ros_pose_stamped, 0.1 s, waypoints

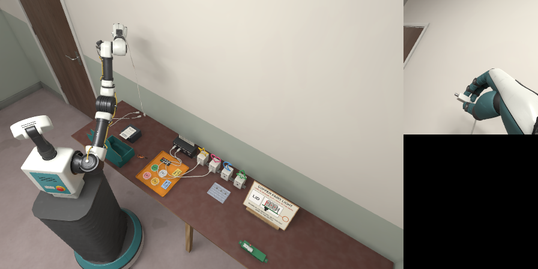R 704 -185 867, 75 33 -58, 61 2 80, 6, tips 15 36 125, 24 58 126, 6 55 125, -10 43 56, -22 42 51. Base. Camera -678 -754 1617, 65 1 -76, 7 -100 4
pose: {position: {x: 0.7035, y: -0.1850, z: 0.8665}, orientation: {x: 0.567, y: 0.684, z: 0.410, w: 0.207}}
gripper: {position: 0.0055}
thumb: {thumb_x: 0.0151, thumb_y: 0.0361, thumb_z: 0.1247}
index: {index_x: 0.0236, index_y: 0.0579, index_z: 0.1256}
middle: {middle_x: 0.0057, middle_y: 0.0554, middle_z: 0.1246}
ring: {ring_x: -0.0100, ring_y: 0.0431, ring_z: 0.0557}
little: {little_x: -0.0219, little_y: 0.0416, little_z: 0.0509}
base: {forward: 0.0000, left: 0.0000, turn_left: 0.000}

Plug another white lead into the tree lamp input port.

pose: {position: {x: 0.6989, y: -0.1940, z: 0.8677}, orientation: {x: 0.566, y: 0.683, z: 0.412, w: 0.207}}
gripper: {position: 0.0000}
thumb: {thumb_x: 0.0185, thumb_y: 0.0637, thumb_z: 0.1125}
index: {index_x: 0.0210, index_y: 0.0441, index_z: 0.1200}
middle: {middle_x: 0.0052, middle_y: 0.0445, middle_z: 0.1191}
ring: {ring_x: -0.0101, ring_y: 0.0434, ring_z: 0.0556}
little: {little_x: -0.0212, little_y: 0.0408, little_z: 0.0516}
base: {forward: -0.0359, left: -0.0575, turn_left: 0.057}
